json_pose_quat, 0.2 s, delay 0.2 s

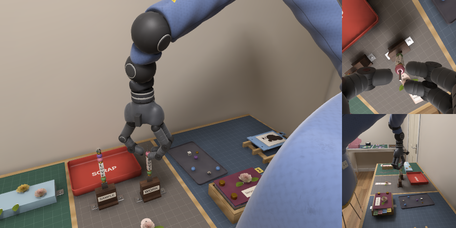R 529 114 171, -1 0 -100, -68 -73 1, 16, tips 0 -20 159, 15 19 160, -15 18 160. Camera -28 330 609, 78 -42 -46, -48 -88 -1
{"arm": {"position": [0.529, 0.114, 0.171], "rotation": [0.002, 0.930, -0.367, -0.002], "gripper": 0.016, "thumb": [0.000, -0.020, 0.159], "index": [0.015, 0.019, 0.160], "middle": [-0.015, 0.018, 0.160]}}

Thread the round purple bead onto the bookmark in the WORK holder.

{"arm": {"position": [0.530, 0.110, 0.223], "thumb": [0.000, -0.021, 0.159]}}
